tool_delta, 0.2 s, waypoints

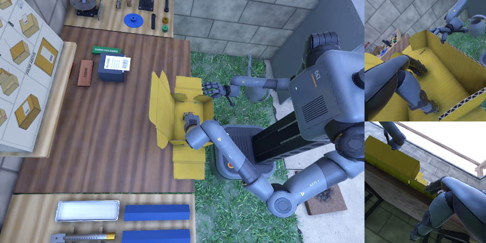R 285 947 566, -92 27 -27, -26 -96 -8, 96, tips 17 -13 122, 29 104 124, 6 107 125, -18 107 121. L 180 858 324, -1 100 2, -4 1 -100, 81, tips 17 2 123, 28 -95 125, 6 -95 124, -17 -95 121. Base. Camera 1636, 15 91 38, 99 -16 0

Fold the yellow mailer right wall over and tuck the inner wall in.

R498498525500500500500t500500501i500502500m500499500r500500500 L501501511500501500485t502495500i500500500m500500500r500500500 B500500500
